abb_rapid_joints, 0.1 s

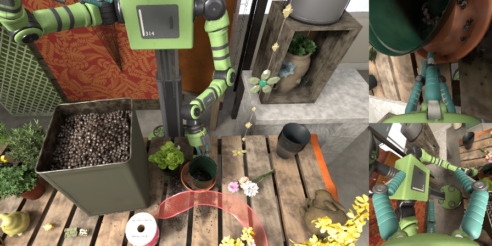R joints 97 46 -43 94 -30 94 -29, 329 -102 643, -35 80 -48, 93 37 -5, 102. L joints 13 17 -38 97 -11 -82 46, 500 178 27, 51 26 -82, 19 -96 -19, 11. Torso joints 890. Camera 970 96 867, -63 0 -78, 1 100 -2
T_ROB_R: MoveAbsJ [96.7,45.6,-43.2,94.4,-30.2,93.8,-28.6], vmax, fine, tool0;
T_ROB_R: g_MoveTo 101.9;
T_ROB_L: MoveAbsJ [12.8,16.8,-37.6,97.4,-10.5,-82.0,46.3], vmax, fine, tool0;
T_ROB_L: g_MoveTo 11.3;
Set_torso [890.5];

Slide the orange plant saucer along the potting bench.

T_ROB_R: MoveAbsJ [96.7,45.8,-43.2,94.4,-30.1,93.9,-28.7], vmax, fine, tool0;
T_ROB_L: MoveAbsJ [13.8,12.2,-37.4,95.0,-15.0,-86.7,51.2], vmax, fine, tool0;
T_ROB_L: g_MoveTo 0.0;
